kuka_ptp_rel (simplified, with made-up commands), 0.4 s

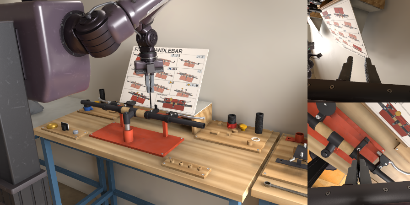R joints 125 29 -127 114 -61 19 -54, 454 -124 216, 0 0 -100, 70 -71 0, 4. L joints 78 92 -116 104 25 42 74, 516 310 252, 61 -79 -8, 79 61 0, 25. Torso joints 807. Base. Camera -479 -784 545, 78 54 -32, 55 -83 -5

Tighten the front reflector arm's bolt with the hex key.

R: PTP_REL {A1 0.63, A2 -0.22, A3 -0.90, A4 -0.05, A5 0.68, A6 0.37, A7 -18.89}
R: GRIP(0.3)
